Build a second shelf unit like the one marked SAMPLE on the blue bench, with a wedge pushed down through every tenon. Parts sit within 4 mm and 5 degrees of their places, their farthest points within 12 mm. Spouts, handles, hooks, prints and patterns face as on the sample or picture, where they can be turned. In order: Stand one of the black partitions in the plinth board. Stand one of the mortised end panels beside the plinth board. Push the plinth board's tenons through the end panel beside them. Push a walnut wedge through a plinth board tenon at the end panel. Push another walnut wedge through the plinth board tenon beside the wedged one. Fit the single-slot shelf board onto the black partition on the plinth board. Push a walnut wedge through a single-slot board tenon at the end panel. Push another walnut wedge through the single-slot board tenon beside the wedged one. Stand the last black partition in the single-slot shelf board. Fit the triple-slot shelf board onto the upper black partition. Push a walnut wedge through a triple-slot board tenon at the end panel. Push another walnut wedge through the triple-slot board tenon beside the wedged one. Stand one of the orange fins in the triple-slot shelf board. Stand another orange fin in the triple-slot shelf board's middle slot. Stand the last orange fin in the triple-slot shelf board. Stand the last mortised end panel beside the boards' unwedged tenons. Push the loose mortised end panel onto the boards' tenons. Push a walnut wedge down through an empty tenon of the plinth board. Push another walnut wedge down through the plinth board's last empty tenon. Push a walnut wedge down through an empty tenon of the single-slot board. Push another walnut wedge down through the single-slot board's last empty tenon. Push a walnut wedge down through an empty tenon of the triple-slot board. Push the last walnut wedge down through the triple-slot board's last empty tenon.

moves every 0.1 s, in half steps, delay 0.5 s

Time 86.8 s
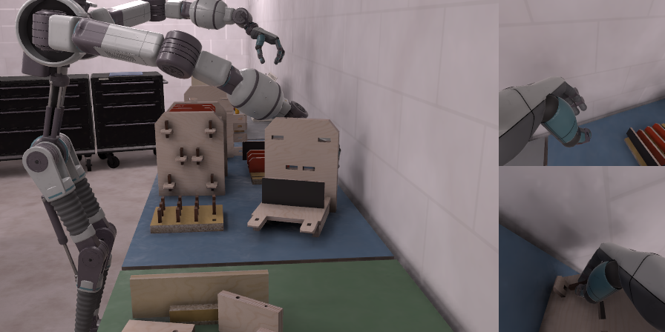C515 R558613640490577436590480462000t523547653i524570654m509556579e447517645 L520534845504588453400501494042t521473653i534411654m509411654e381474896

R496504504497498486500
R498504502497500490500
hold
hold
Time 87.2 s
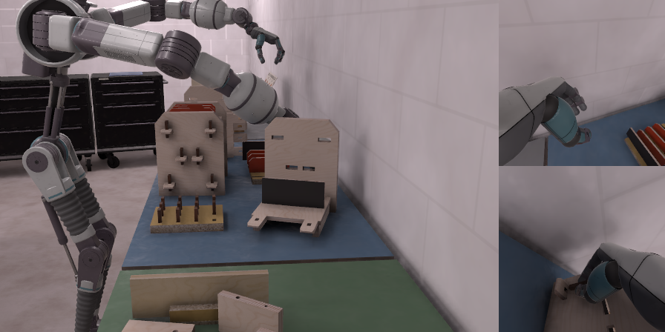C515 R557614640500575434587467463000t522547653i524570654m509556579e447518643 L520534845503588453400501494042t521473653i534411654m509411654e381475897

hold
hold
hold
hold
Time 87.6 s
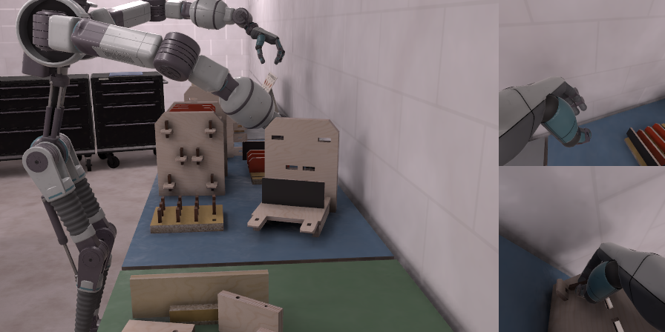C515 R556615640508573432584458465000t522547653i524570654m509556579e446519642 L520534845503588453400501494042t521473653i534411654m509411654e381475897

R500498500
R498496500
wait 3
Rt501519493e504490506
Re509478516
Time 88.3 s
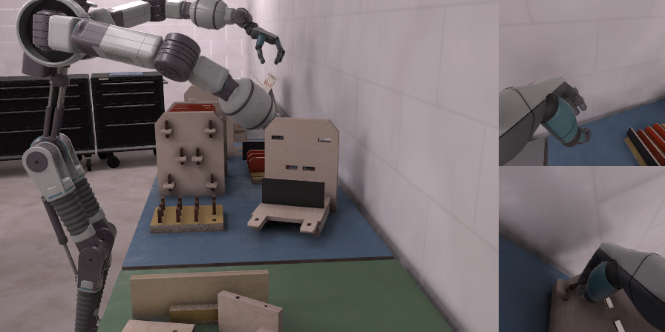C515 R556615640508572431584458465000t522547653i524570654m509556579e446519642 L520534845503588453400501494042t521473653i534411654m509411654e381475897

Re513468525
Re515466527
Re515466529
R500500500500500500500e513470529
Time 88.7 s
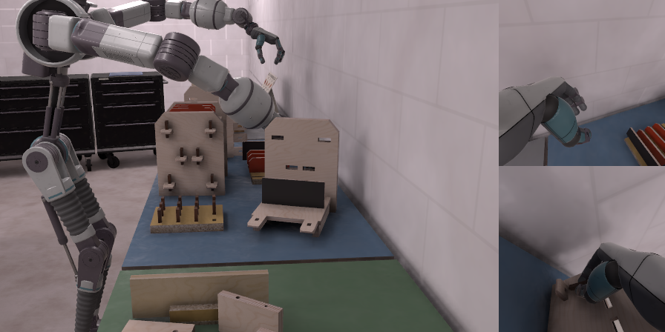C515 R556614640508572432584458465000t522547653i524570654m509556579e446518642 L520534845503588453400501494042t521473653i534411654m509411654e381475897

Re507478520
hold
hold
R500502500
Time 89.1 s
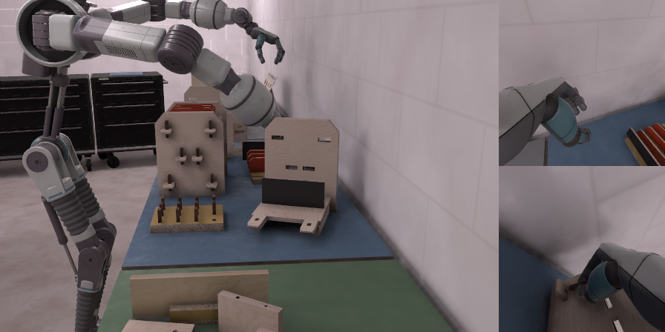C515 R556614640508572431584458465000t521547653i524570654m509556579e449512647 L520535845503588453400500494042t521473653i534411654m509411654e382475897

hold
hold
R496504498508494500500e490500469
R494504494514488501500e479500439
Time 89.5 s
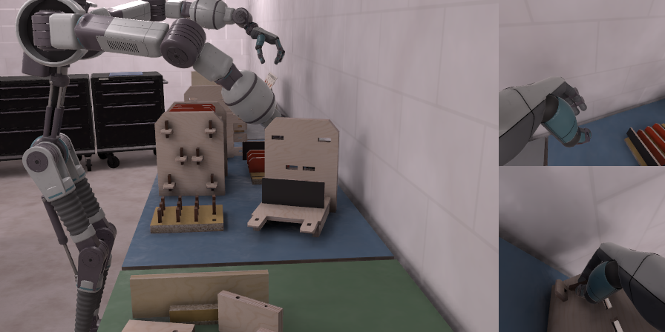C515 R556614640508572431583457465000t521547653i524570654m509556579e450509650 L520534845503588453400500494042t521473653i534411654m509411654e381474896

R493504488518486503500t503518494i503482493e472502422
R493506490518488503500e470506428
R496504492512492501500e476510451
R498504498e485512473
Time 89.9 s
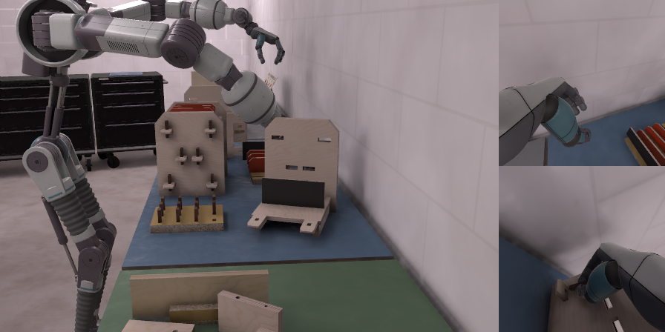C515 R556614640508573432584458465000t521547653i524570654m509556579e450509650 L520534845503588453400500494042t521473653i534411654m509411654e381474896

R496506502t502517494i503483494e491516486
R492508504e491516486
R496500502502500504500e491510486
R498500500504500508500e493508488
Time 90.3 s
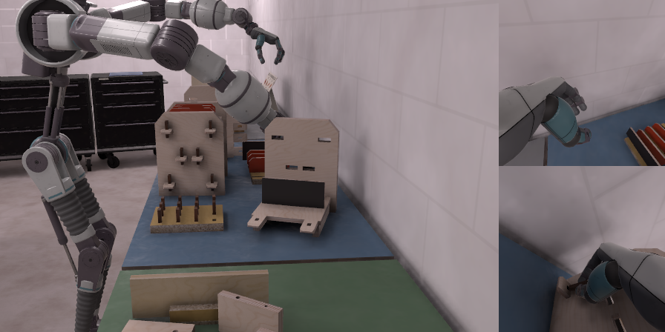C515 R555616639512580441587463468000t522547653i524570654m509556579e445510637 L520534844503588453400501494042t521473653i534411654m509411654e381475897

R504500496505500516500e494510494
R510500497507500524500
R516498497509500528500
R518502497509500528500
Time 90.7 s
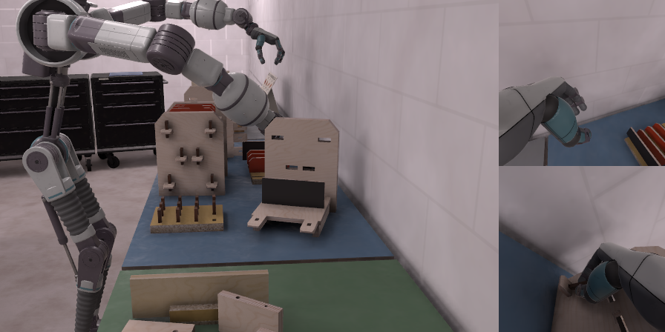C515 R554616640513580442587463468000t522547653i524571654m509556579e443513633 L521535845503588453400500494042t521473653i534411654m509411654e381475897

R516504497507500524500
R514508497507498520500
R508512498505498514500
R504514498504500508500
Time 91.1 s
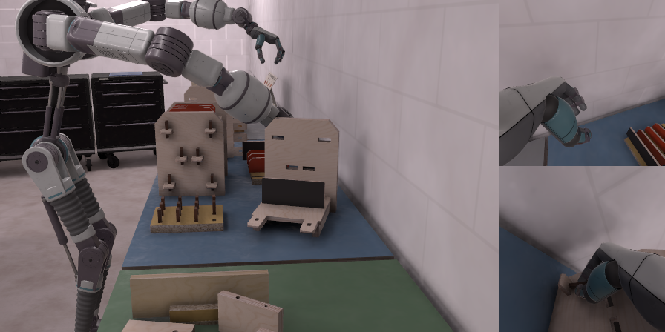C515 R555616639503584445591475467000t522547653i525570654m509556579e442515632 L520534845504588453400501494042t521473653i534411654m509411654e381474896

R500518498
R500518498
R500510498
R498502496
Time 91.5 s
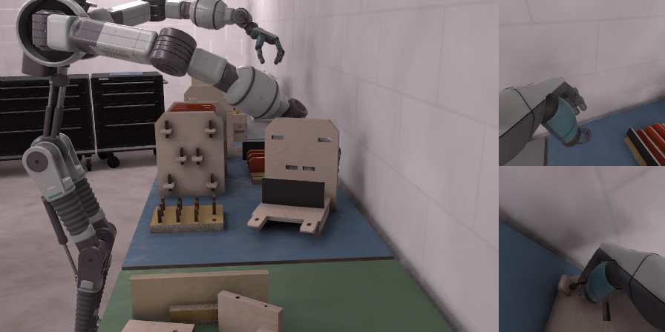C515 R558616639489586449594492467000t521547653i524571654m509556579e444515637 L520534845503588453400501494042t521473653i534411654m509411654e382475896

R498500496
Rt506515495
hold
hold
